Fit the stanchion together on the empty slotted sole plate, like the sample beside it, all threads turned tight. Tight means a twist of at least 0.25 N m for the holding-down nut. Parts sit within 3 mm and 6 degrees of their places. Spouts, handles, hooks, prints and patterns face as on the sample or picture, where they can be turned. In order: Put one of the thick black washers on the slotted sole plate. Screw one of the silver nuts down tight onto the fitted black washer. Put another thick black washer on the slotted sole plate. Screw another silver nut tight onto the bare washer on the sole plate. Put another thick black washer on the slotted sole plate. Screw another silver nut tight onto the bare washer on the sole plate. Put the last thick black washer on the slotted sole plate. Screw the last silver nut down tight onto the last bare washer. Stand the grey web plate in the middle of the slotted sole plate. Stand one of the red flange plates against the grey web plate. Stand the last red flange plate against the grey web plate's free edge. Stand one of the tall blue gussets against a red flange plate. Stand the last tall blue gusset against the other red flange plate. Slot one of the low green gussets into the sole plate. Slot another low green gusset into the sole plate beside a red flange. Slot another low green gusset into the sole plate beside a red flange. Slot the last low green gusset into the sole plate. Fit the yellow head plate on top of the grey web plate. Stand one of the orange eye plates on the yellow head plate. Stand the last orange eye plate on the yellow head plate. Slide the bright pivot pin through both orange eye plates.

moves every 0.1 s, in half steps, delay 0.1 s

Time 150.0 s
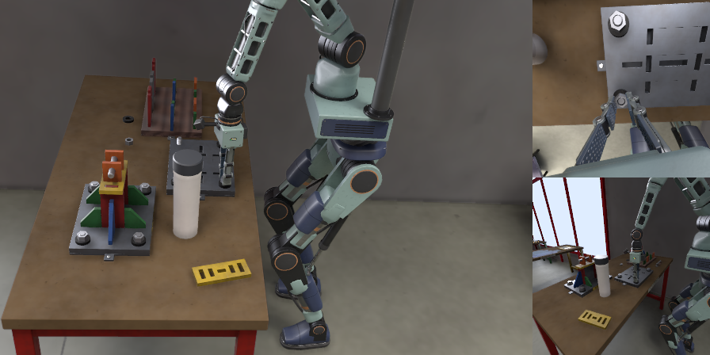C534 R496758629501600500480500598023e526607648

R504500498500608500500
R504500498500608500500e529506462
R504500498500606500500
R504500498500606500500
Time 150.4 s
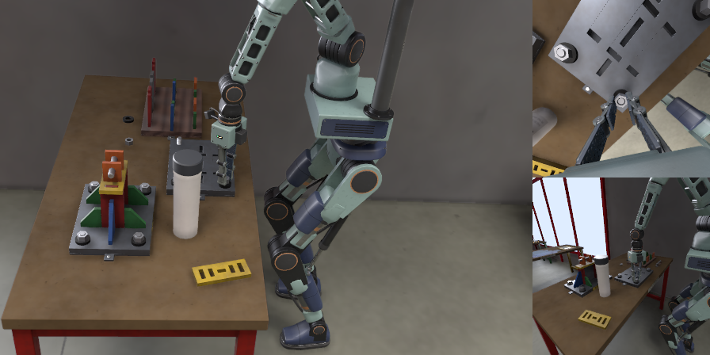C534 R496758629501600500558500582023e531608641

R504500498501606498500
R504500498501608498500
R504500498500608500500
R504500498501608498500
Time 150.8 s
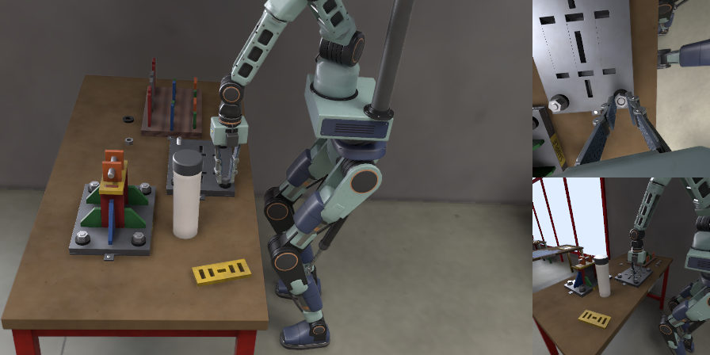C534 R496758629500600500599500515023e537610634

R504500498501606498500
R504500498501606498500
R504500498501584498500
R504500498498540499500
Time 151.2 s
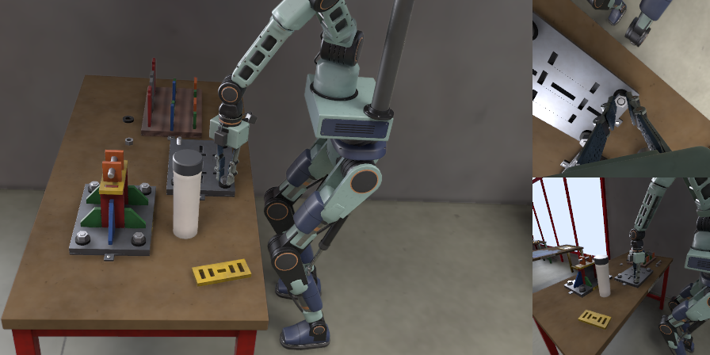C534 R496758629500600500580500440023e543614627

hold
hold
R504500498499498497521
hold
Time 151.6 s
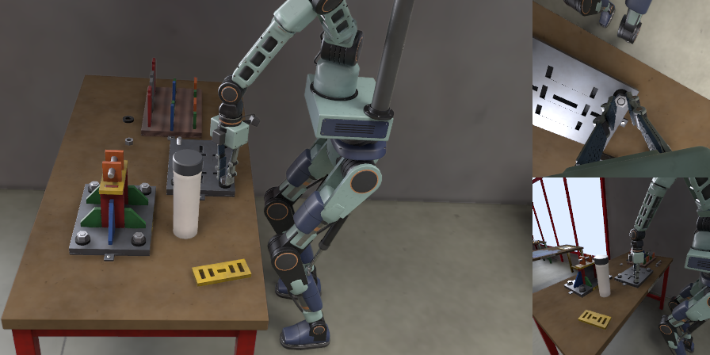C534 R496758629500600500573500432023e544615625

hold
R500500500500498500500
R500500500500492500500
R500500500500454500500
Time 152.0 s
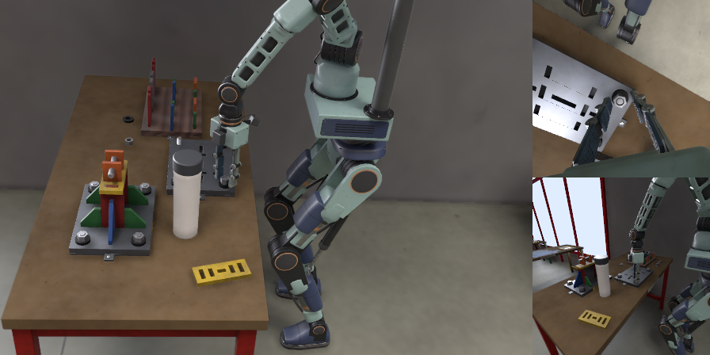C534 R496758629501600500574500433044e544615625

R500500500500414500500
R499500502500396500500
R499500502500394500500
R500500500500392500500
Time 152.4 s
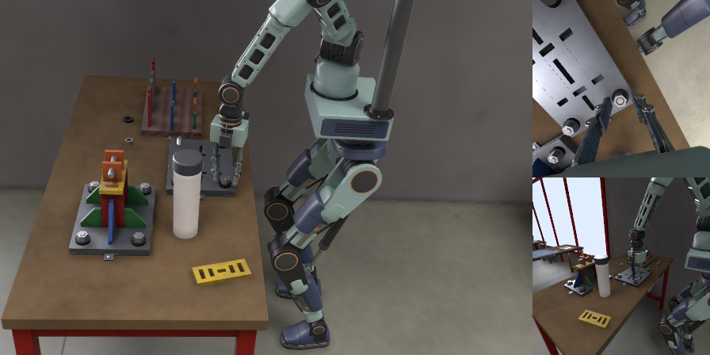C534 R496758629501600500599499488044e540612630

R500500500498390499500
R500498500498394499500
R499498502500394500500
R500500500500394500500
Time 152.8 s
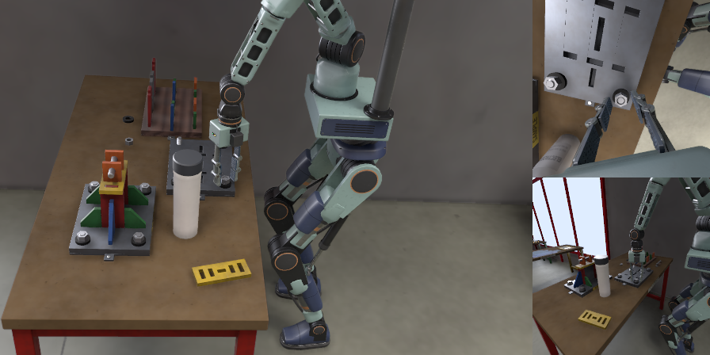C534 R496758629501600500577499564044e534609637

R500500500500394500500
R500500500500394500500
R500500500498394499500
R500500500498394499500
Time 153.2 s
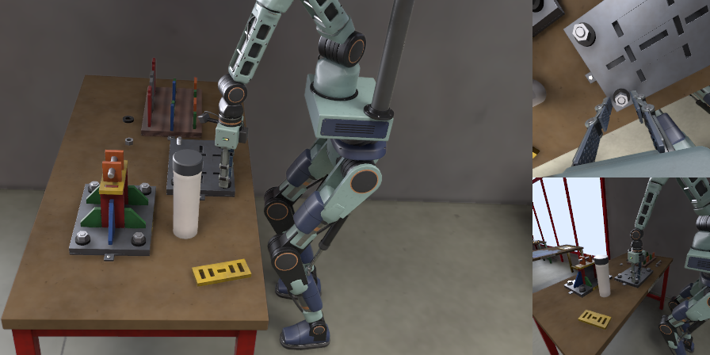C534 R496758629501600500507500600044e529608643

R499500502500392500500
R500500500500394500500
R500500500500394500500
R499500502500394500500
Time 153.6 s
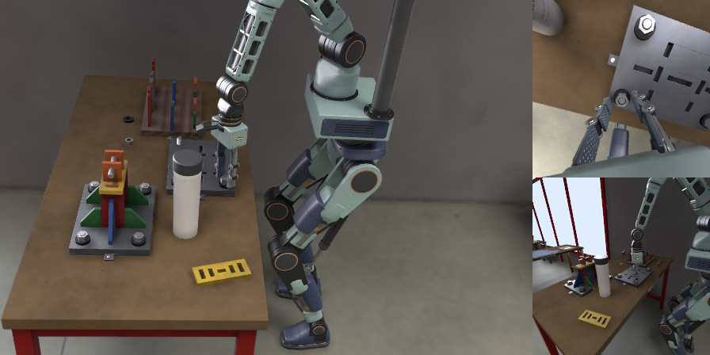C534 R496758629501600500433501574044e524607650

R500500500500394500500
R500500500500392500500
R500500500500396500500e483502523
R500500500500394500500
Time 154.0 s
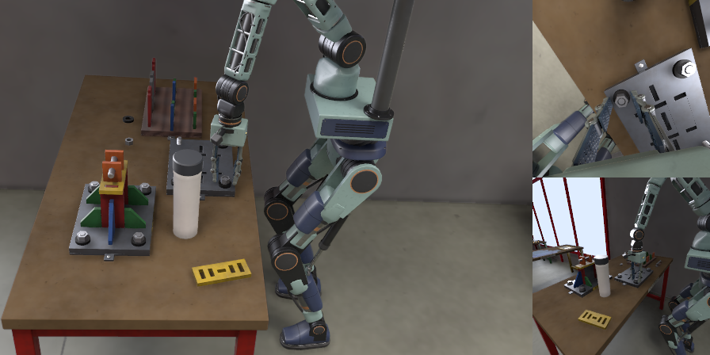C534 R496758629501600500400501503044e520608656

R500502500500394500500
R499502502500392500500
R499500502500394500500
R502500501500394500500
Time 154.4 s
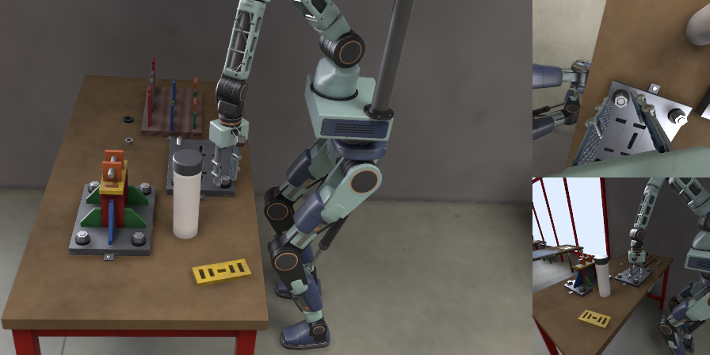C534 R496758629501600500429501430044e515609661

R500500500500400500500
R500500500500438500500
hold
hold
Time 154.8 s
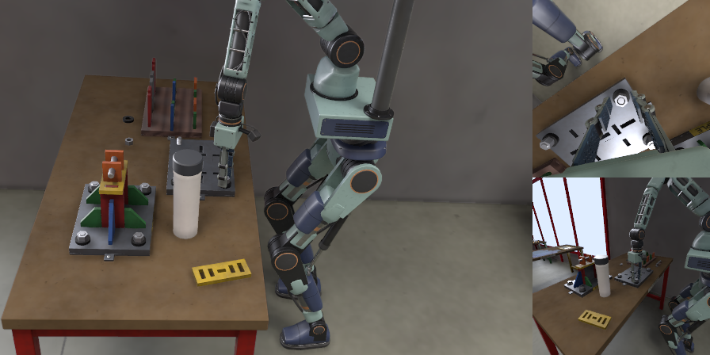C534 R496758629500600500479500402044e511610668

R500500500500502500469
hold
R500500500
hold
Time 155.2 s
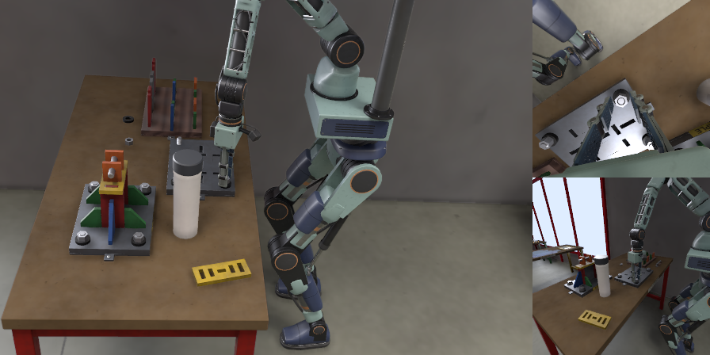C534 R496758629500600500478500402033e511610668

hold
hold
hold
hold
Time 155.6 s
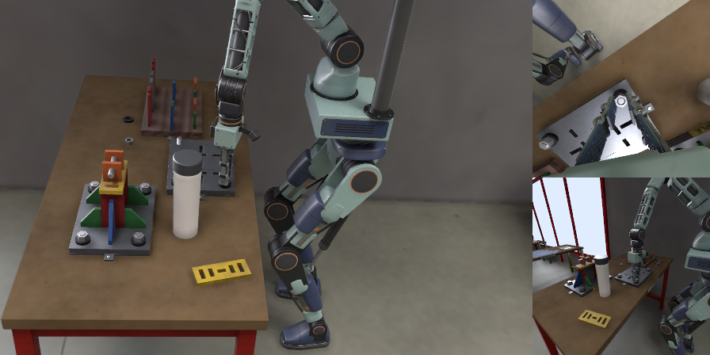C534 R496758629500600500478500402023e511610668

R500500500500506500500
R500500500500544500500
R500500500500584500500
R500500500500604500500
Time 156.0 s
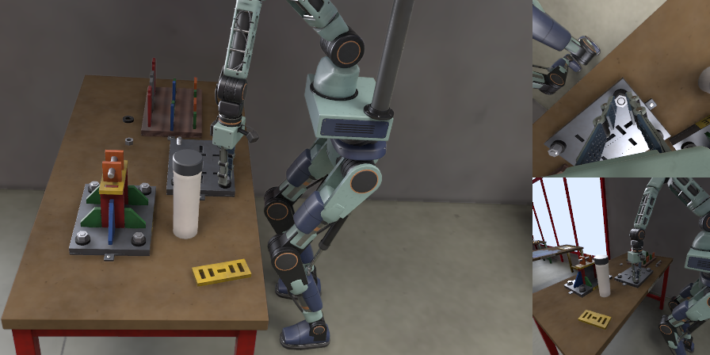C534 R496758629500600500457500410023e512610666

R501500498500608500500
R501500498500608500500
R501500498498608499500
R501500498498608499500
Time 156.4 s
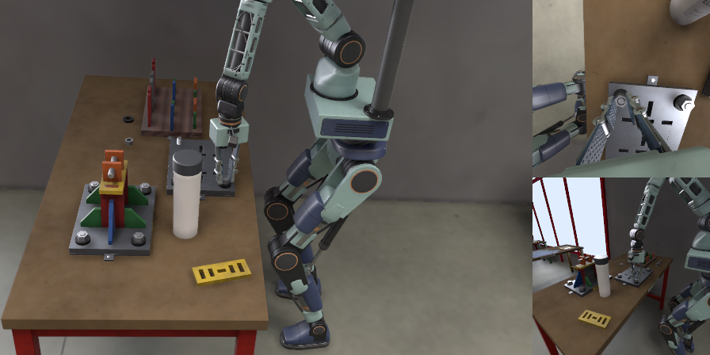C534 R496758629501600501405501468023e517608660

R501500498500608500500
R501500498500606500500
R501500498500608500500
R501500498500606500500e527498470
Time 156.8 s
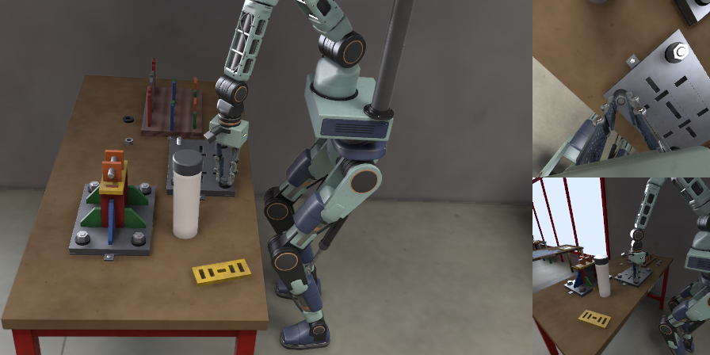C534 R496758629501600501411501546023e521608654

R501500498500606500500
R501500498500606500500
R501500498500606500500
R501500498500606500500
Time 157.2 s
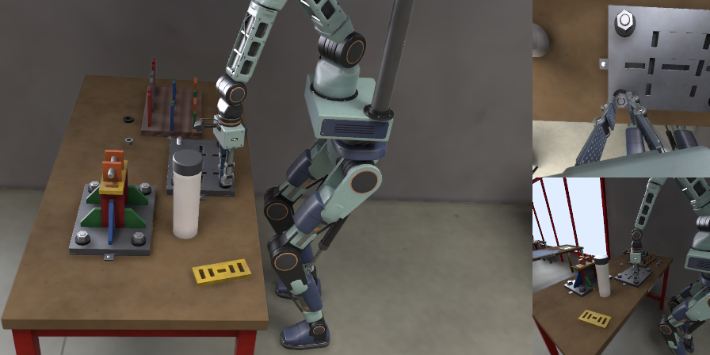C534 R496758629501600500472500596023e526608647

R501500498500608500500
R503500499500608500500
R504500498500608500500
R504500498500606500500
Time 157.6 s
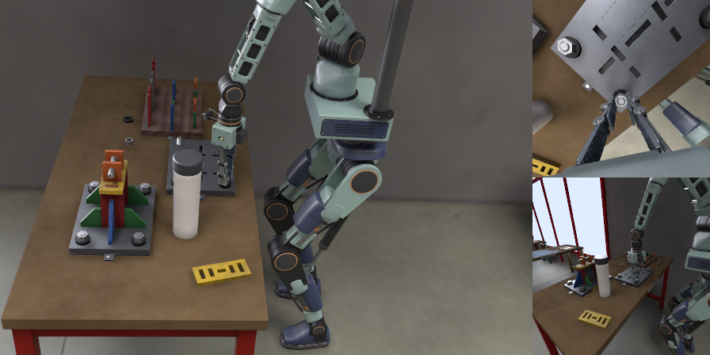C534 R496758629501600500550500587023e531608642

R504500498500606500500
R504500498500608500500
R504500498500608500500
R504500498501606498500
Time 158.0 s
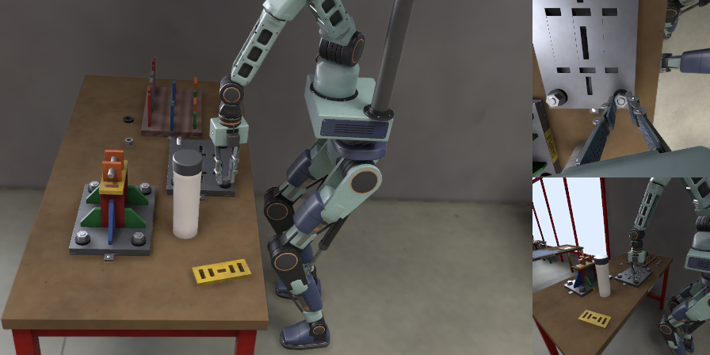C534 R496758629500600500597500524023e536610635

R504500498501606498500
R504500498501606498500
R504500498501600498500
R504500498501562498500e521514475
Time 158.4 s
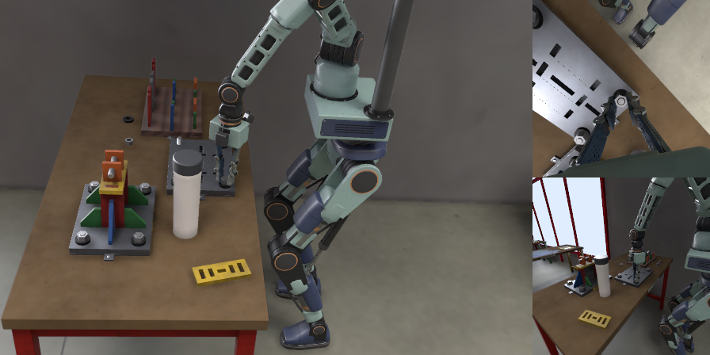C534 R496758629500600500585500447023e542613628

R504498498501522498500
hold
hold
R504498498501498498521
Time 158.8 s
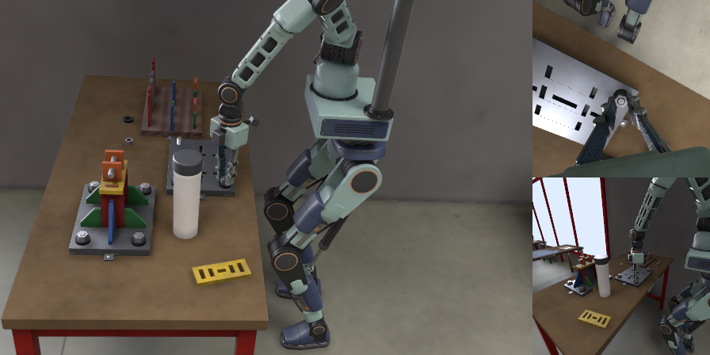C534 R496758629500600500573500432023e544615625

hold
hold
R502502501500498500500
R502502501500490500500
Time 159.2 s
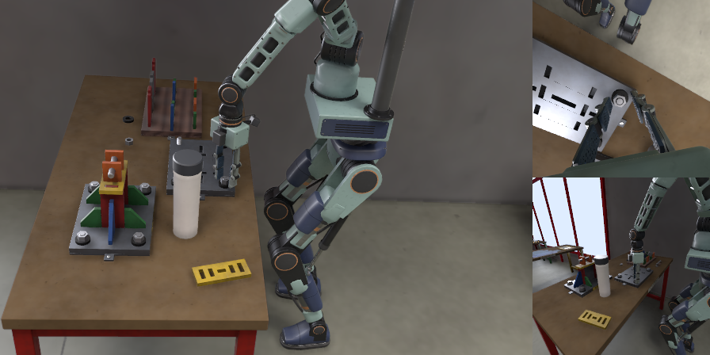C534 R496758629500600500573500432044e545615625

R501500503500454500500
R499500502498416499500
R499500502500396500500
R500500500500392500500
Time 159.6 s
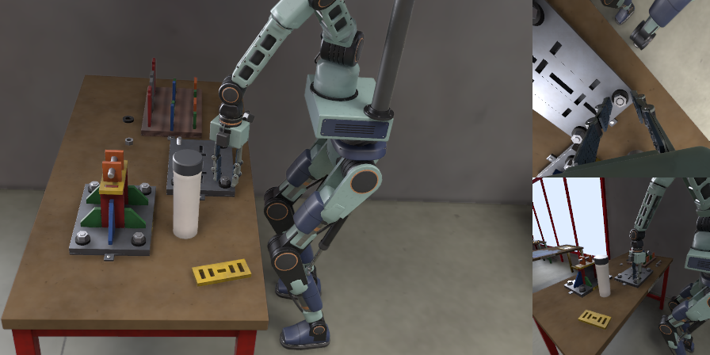C534 R496758629501600500595499468044e542613628

R500500500500392500500
R497500501500392500500
R500500500500392500500
R500500500500394500500
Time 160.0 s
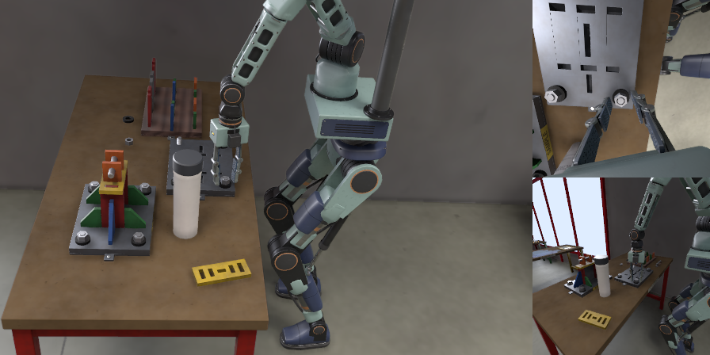C534 R496758629500600500588499548044e536610635

R500498500498396499500
R500498500498394499500
R499500502500394500500
R500502500500394500500
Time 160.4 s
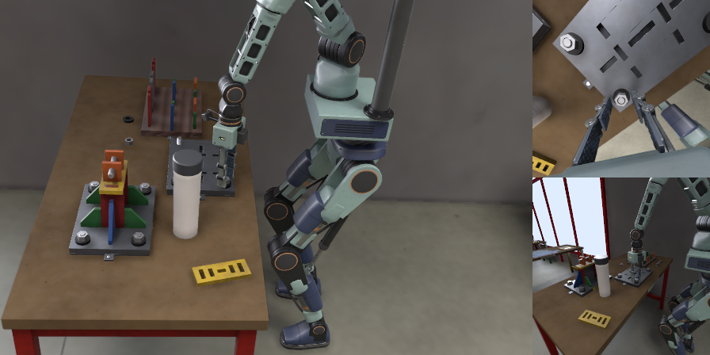C534 R496758629501600500527500596044e530608642

R500500500500394500500
R500500500500394500500
R500500500500394500500
R500500500500396500500
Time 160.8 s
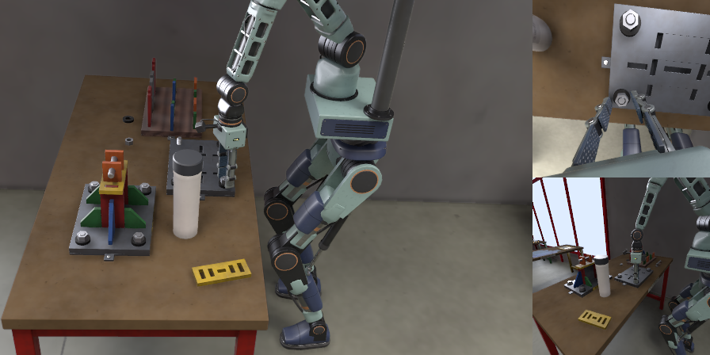C534 R496758629501600500449500586044e525608648

R499500502500394500500
R499500502500394500500e483500523
R500500500500394500500
R500500500500394500500
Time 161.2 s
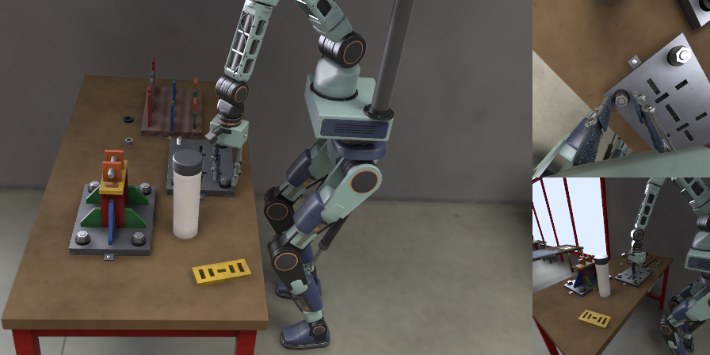C534 R496758629501600500403501523044e521608654

R500500500500394500500
R500500500500394500500
R500500500500394500500
R499500502500394500500
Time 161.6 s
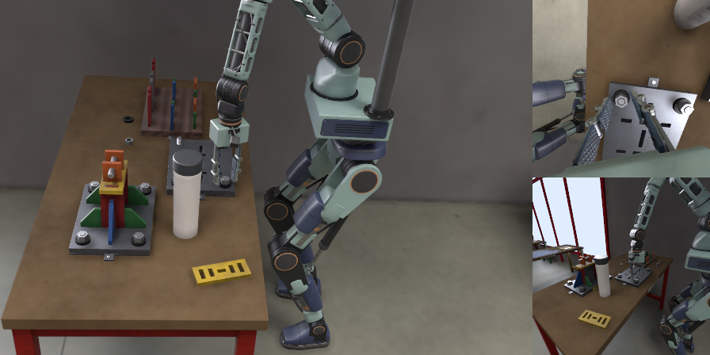C534 R496758629501600500416501445044e517608660

R499502502500394500500
R500500500500400500500
R500500500500438500500
hold
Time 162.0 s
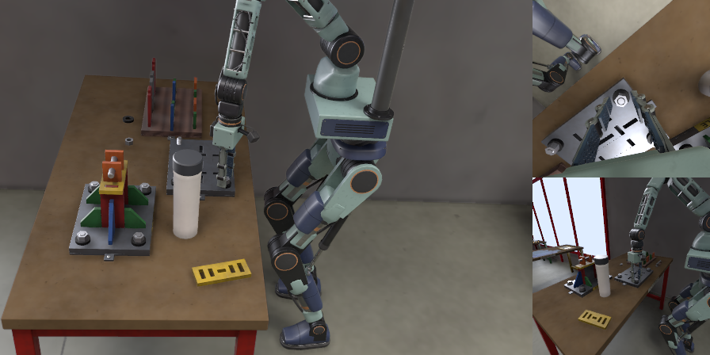C534 R496758629501600500475500403044e512610667

hold
R501500498500502500469
hold
R500500500500500500500
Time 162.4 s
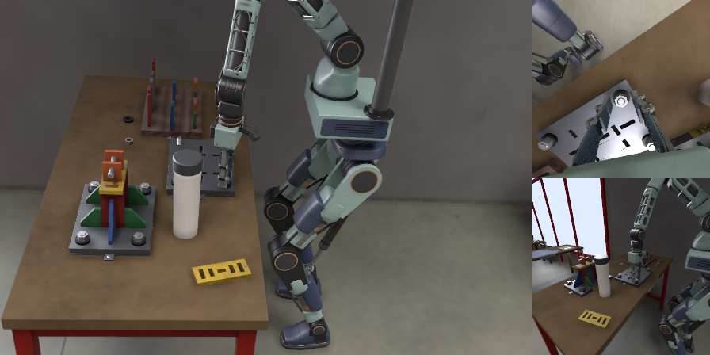C534 R496758629501600500479500402040e511611667

hold
hold
hold
hold
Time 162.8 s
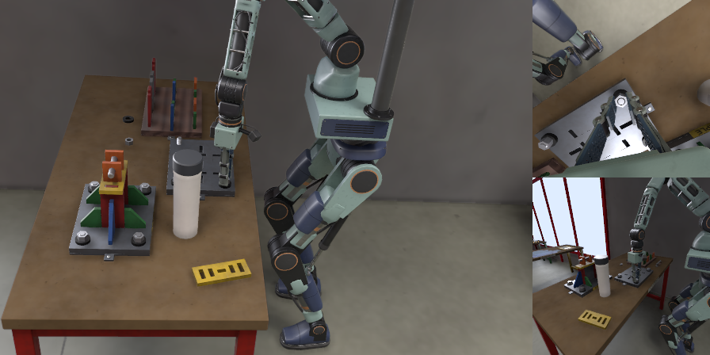C534 R496758629501600500479500402023e511611667

hold
R500500500500508500500
R500500500500544500500
R500500500500584500500
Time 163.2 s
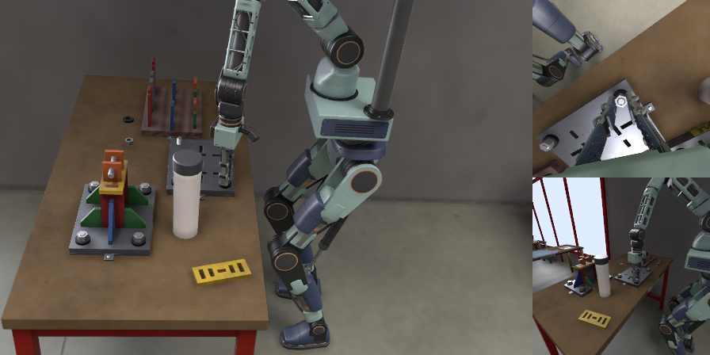C534 R496758629501600500473500404023e511611667

R500500500500604500500
R500500500500606500500
R500500500500608500500
R500500500500608500500
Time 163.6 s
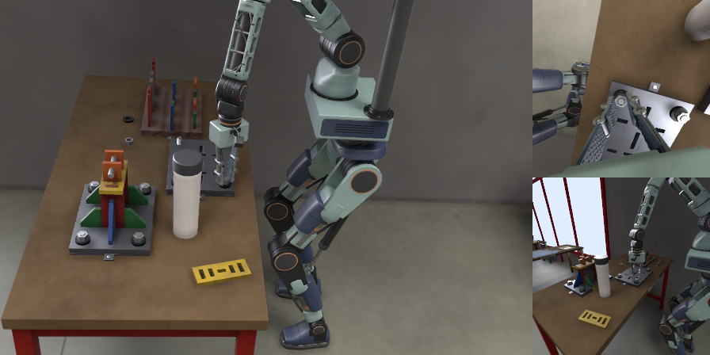C534 R496758629501600501414501449023e515609661

R501500498500608500500
R501500498500606500500
R503500499500606500500
R503500499500608500500
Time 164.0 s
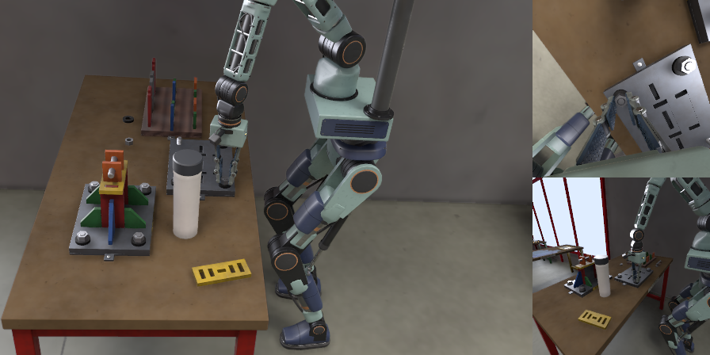C534 R496758629501600501404501527023e520608655

R503500499500606500500e525498468
R503500499500606500500
R503500499500608500500
R503500499500606500500
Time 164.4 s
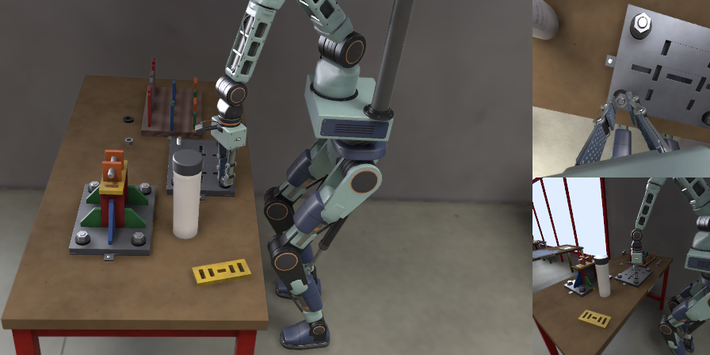C534 R496759629501600500453500588023e525608649

R503498499500608500500
R504498498500608500500
R504498498500606500500
R504498498500606500500
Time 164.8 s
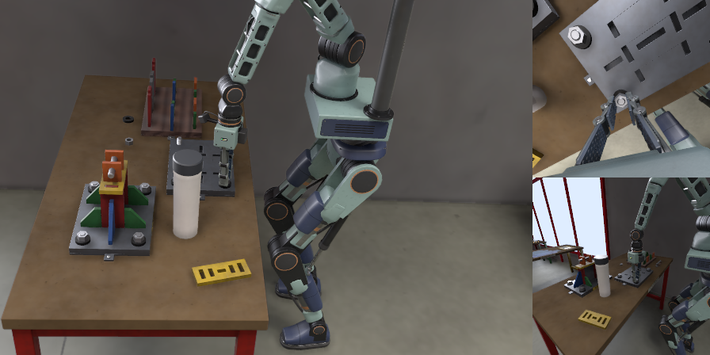C534 R496759629501600500532500595023e529608643

R504498498500604500500
R504498498500608500500
R504498498500608500500
R504498498501606498500
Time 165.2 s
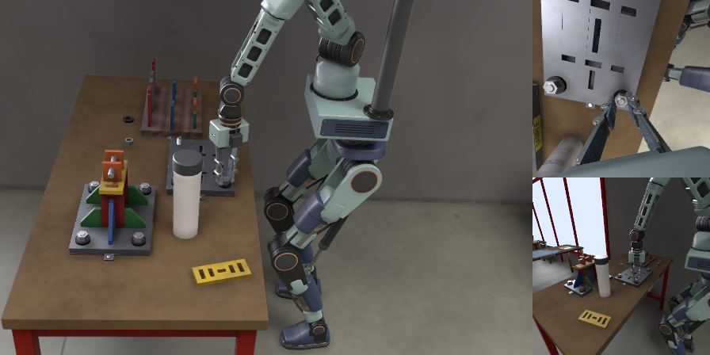C534 R496759629500600500591500542023e534610636

R504498498501606498500
R504498498501606498500
R504498498501606498500
R504498498501598498500
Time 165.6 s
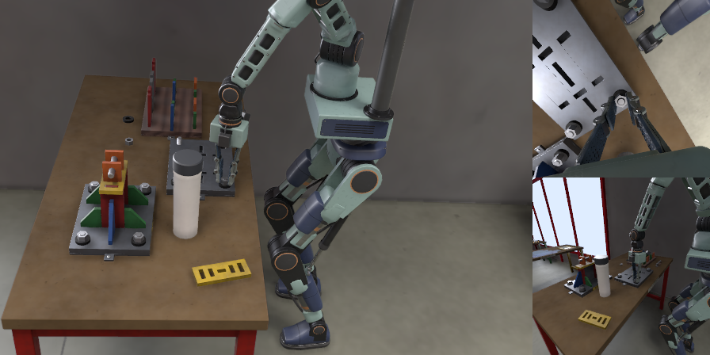C534 R496759629500600500594500465023e540613629

R504498498500566500500
Re513508487
hold
hold
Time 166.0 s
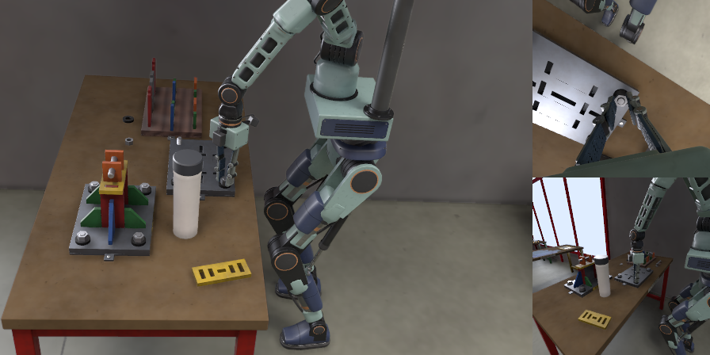C534 R496759629500600500576501436024e544615625

R506498499499508497513
hold
hold
hold
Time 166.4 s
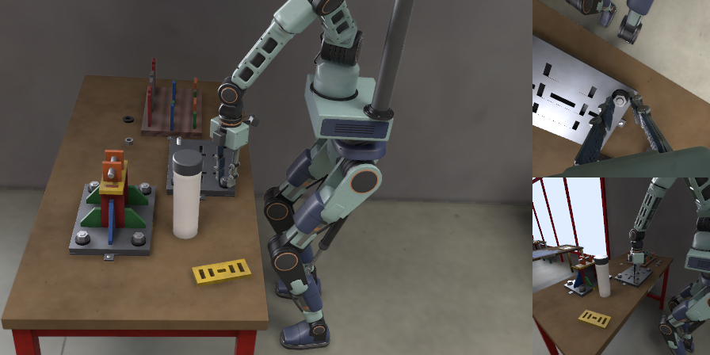C534 R496758629501600500575500434037e544615625

R499498502
R499480502500502500500
R498462503500502500517
R484460511500506500500
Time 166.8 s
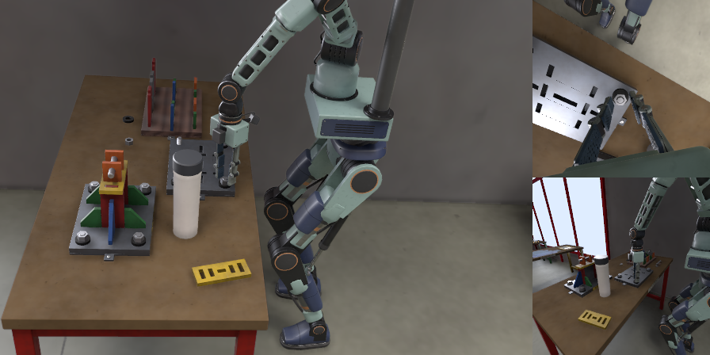C534 R496755629500600500574500432037e546614625

R463472524500510500500
R440488538500514500500
R423498550500518500500
R415502559501518498500
